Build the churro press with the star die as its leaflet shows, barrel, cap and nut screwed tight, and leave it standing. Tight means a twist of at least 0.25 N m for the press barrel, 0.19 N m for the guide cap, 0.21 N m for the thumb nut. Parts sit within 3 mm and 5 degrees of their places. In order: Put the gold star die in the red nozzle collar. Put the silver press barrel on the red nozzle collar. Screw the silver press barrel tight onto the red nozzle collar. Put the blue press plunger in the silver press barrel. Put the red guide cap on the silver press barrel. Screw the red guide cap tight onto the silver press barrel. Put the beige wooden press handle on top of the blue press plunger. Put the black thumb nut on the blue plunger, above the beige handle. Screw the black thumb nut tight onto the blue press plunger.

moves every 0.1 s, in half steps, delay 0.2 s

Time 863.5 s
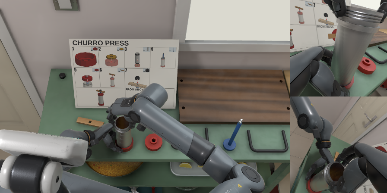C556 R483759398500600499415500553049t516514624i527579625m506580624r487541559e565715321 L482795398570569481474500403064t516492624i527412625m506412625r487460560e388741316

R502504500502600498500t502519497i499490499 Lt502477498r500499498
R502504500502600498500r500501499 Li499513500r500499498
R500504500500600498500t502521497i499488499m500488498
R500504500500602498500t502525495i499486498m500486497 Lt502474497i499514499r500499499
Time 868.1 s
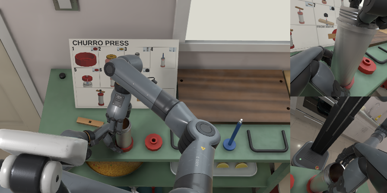C556 R482759398500600500456500410055t517510624i527582625m506581625r487540566e539698350 L482795398570569481474500403064t517493624i527413624m506413624r486457556e388740315

R500502500500588500500
R502502498500598502500t502521497i499488499m500488498r500500497
R502502500500600502500t502521497r500500497 Lt503474497m500512498
R500502500500602500500m500488498
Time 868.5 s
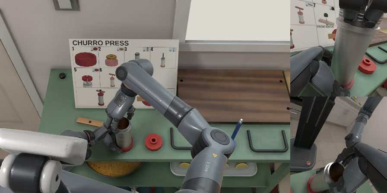C556 R482759398501600500416501446051t516513623i527581625m506581624r487540563e553703341 L482795398570569481474500403064t517493624i527413624m506413624r486457556e388740316

R500502500502602500500r500500497
R502504500502600500500
R502504500502600500500
R502504500502600500500t503522497r500501498
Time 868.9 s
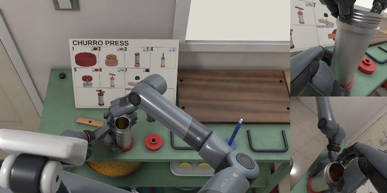C556 R482759398501600500402501519051t516513623i527580625m506580624r487540560e565708328 L482795398570569481474500403064t517493624i527413624m506412624r486457556e388740316

R500504500502600500500
R500504500500602500500
R502504500500602498500r500501499
R502504500502602498500
